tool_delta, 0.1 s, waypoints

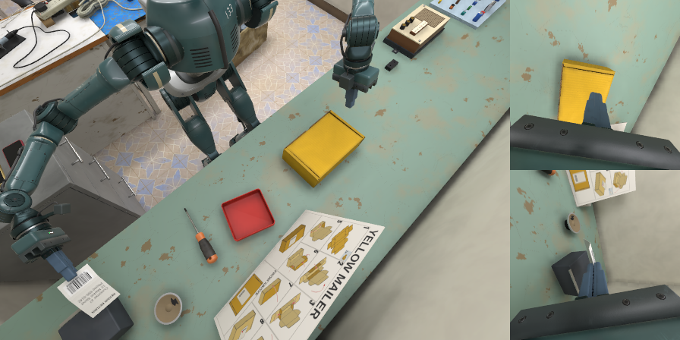R -445 603 -4, 62 36 -70, 25 -93 -26, 0. L 282 582 476, 18 96 -21, 64 -27 -72, 0. Base. Camera 1576, -1 92 40, 100 2 0

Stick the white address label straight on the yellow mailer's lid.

R577511517505501500503 L499500500501500501500 B500500500
